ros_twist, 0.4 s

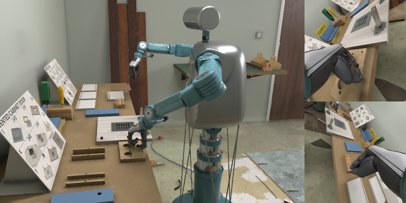R 500 -381 183, 0 0 -100, 50 87 1, 0, tips 8 40 123, 20 47 125, 3 51 126. L 371 358 16, 0 0 -100, -86 51 0, 14, tips 17 -27 107, 17 -67 108, 7 -43 74. Base. Camera 189 1550 602, 9 -95 -29, -100 -10 1

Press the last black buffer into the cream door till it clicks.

right_twist: {linear: {x: 0.000, y: 0.000, z: 0.000}, angular: {x: 0.00, y: 0.00, z: 0.00}}
right_gripper: {position: 0.000}
right_thumb: {thumb_x: 0.000, thumb_y: 0.000, thumb_z: 0.000}
right_index: {index_x: 0.000, index_y: 0.000, index_z: 0.000}
right_middle: {middle_x: 0.000, middle_y: 0.000, middle_z: 0.000}
left_twist: {linear: {x: 0.000, y: 0.000, z: 0.000}, angular: {x: 0.00, y: 0.00, z: 0.00}}
left_gripper: {position: 0.005}
left_thumb: {thumb_x: 0.003, thumb_y: -0.013, thumb_z: 0.000}
left_index: {index_x: 0.002, index_y: 0.019, index_z: 0.000}
left_middle: {middle_x: 0.000, middle_y: 0.000, middle_z: 0.000}
cmd_vel: {linear: {x: 0.000, y: 0.000}, angular: {z: 0.000}}
